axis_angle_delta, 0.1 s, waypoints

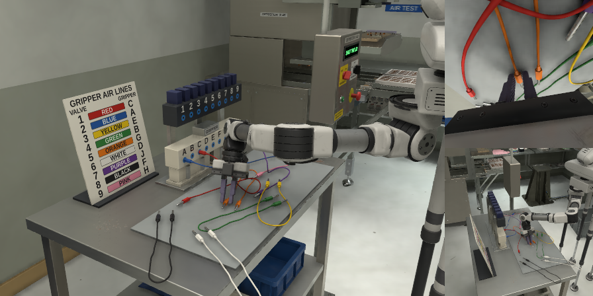R 743 58 23, -1 41 -91, -100 -5 -1, 17. Base. Camera 347 1189 652, 32 -88 -35, -94 -34 0

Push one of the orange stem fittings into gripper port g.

position: 0.0 -0.1 -0.2; rotation: 0.35 0.12 -0.93 0.7; gripper: 1.7
base: 0.0 -0.1 0.0
